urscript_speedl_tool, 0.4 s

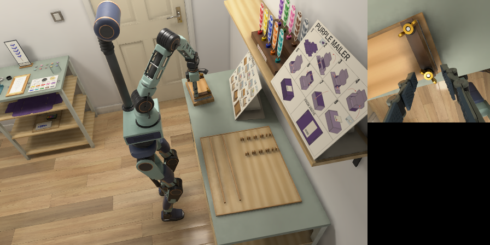R -76 1288 1460, 0 100 0, 12 0 -99, 50. Base. Camera 1399, -9 73 67, 99 12 0

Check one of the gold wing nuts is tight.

speedl(in_tool([0.018, -0.001, -0.039, 0.00, 0.00, 0.38]), a=5)
rq_move(163)
set_base([0.000, 0.000, 0.000])
